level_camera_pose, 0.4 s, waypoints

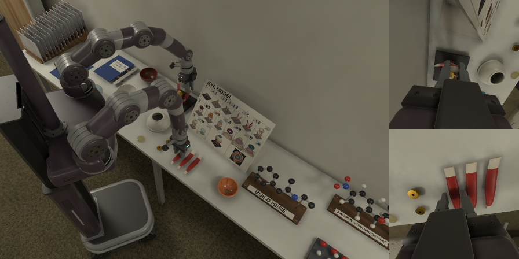R -28 1248 788, 0 100 0, 78 0 -62, 32. L 14 1120 1119, 13 99 -11, -62 -1 -78, 21. Base. Camera 1275, 3 80 60, 100 -4 0
R493812447500600500578500438032 L503780530513599489438499422021 B500500500

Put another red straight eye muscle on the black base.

R493815447500600500578500438020 L504782529512599489438499422013
